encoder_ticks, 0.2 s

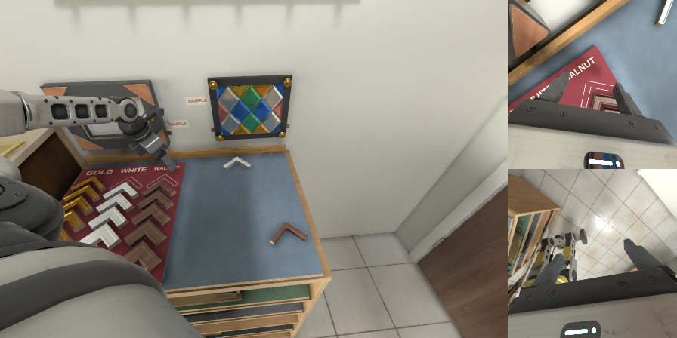R joints 29 111 -7 125 -62 98 -150, 273 -374 360, 0 0 -100, 0 -100 0, 110. L joints 51 89 -76 78 102 -50 -21, 377 591 88, 27 -3 -96, -9 -100 0, 81. Torso joints 427. Base. Head 35 43. Camera 108 48 545, 60 42 -68, 57 -82 0
2376,3306,1969,3466,1346,3161,342,110,2626,3065,1178,2936,3203,1477,1809,81,427,0,0,2048,2447,2536

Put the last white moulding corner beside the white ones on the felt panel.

2375,3306,1970,3465,1346,3161,342,110,2648,3001,1205,2949,3116,1452,1911,81,427,0,0,2048,2446,2536
